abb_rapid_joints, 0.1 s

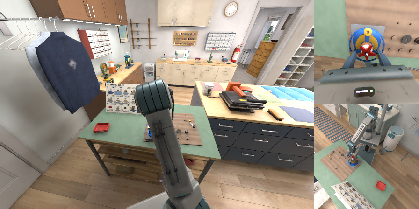R joints -19 28 -33 102 19 55 -8, 566 -48 981, 0 1 -100, -24 -97 -1, 64. Torso joints 509. Base. Camera 23 123 1540, 78 -26 -57, -31 -95 0
MoveAbsJ [-19.3,28.3,-33.0,102.0,19.3,55.0,-8.1], vmax, fine, tool0;
g_MoveTo 63.7;
Set_torso [508.9];
Set_base [0.0,0.0,0.0];

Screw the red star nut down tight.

MoveAbsJ [-18.2,29.6,-32.8,99.7,19.7,56.2,-9.4], vmax, fine, tool0;
Set_base [0.1,-0.1,0.0];
